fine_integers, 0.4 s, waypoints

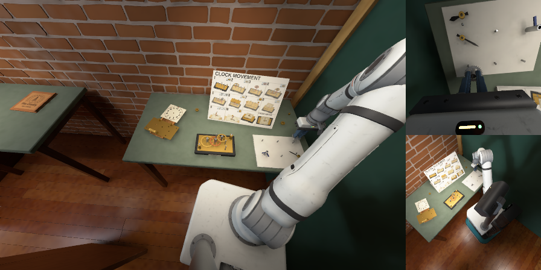R 524 -221 94, 0 0 -100, -18 98 0, 12. Base. Camera -8 168 708, 53 15 -83, 27 -96 0
52389,-22143,9408,2877,-31274,-30,1160,0,0,0

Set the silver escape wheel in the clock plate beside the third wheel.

47202,-6780,13148,2875,-31261,-48,0,0,1,0
